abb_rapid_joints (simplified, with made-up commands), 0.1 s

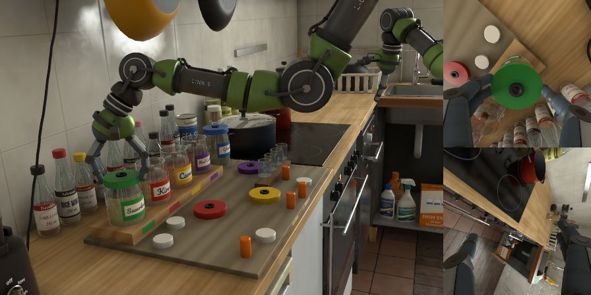R joints 37 -21 141 0 -111 -1, 351 -423 230, 61 -45 -65, 53 -38 76, 126, tips 0 -75 146, 12 74 147, -12 74 147. L joints 26 25 78 -14 -66 -159, 610 503 143, -1 0 -100, 71 71 -1, 74, tips 0 46 145, 12 -45 146, -12 -45 146. Torso joints 816. Base. Camera -113 1100 460, 57 -77 -28, -81 -58 -6
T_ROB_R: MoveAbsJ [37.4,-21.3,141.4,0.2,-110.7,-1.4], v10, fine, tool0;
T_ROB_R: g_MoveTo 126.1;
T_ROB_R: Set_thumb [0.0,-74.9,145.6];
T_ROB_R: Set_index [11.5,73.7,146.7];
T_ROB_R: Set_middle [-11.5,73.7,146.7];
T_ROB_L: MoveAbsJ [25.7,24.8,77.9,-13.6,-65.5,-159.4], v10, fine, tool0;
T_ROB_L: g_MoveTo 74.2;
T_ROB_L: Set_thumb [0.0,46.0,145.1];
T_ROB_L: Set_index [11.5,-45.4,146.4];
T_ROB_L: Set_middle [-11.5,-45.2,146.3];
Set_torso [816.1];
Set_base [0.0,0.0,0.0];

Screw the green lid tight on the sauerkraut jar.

T_ROB_R: MoveAbsJ [37.3,-21.2,141.4,0.2,-110.8,-1.4], v10, fine, tool0;
T_ROB_R: Set_index [11.5,73.6,146.7];
T_ROB_R: Set_middle [-11.5,73.6,146.8];
T_ROB_L: MoveAbsJ [26.7,24.0,78.7,-8.1,-63.3,-167.4], v300, fine, tool0;
T_ROB_L: g_MoveTo 59.3;
T_ROB_L: Set_thumb [0.0,21.8,142.2];
T_ROB_L: Set_index [11.5,-25.4,144.6];
T_ROB_L: Set_middle [-11.5,-25.3,144.5];
Set_base [0.0,-0.1,0.0];
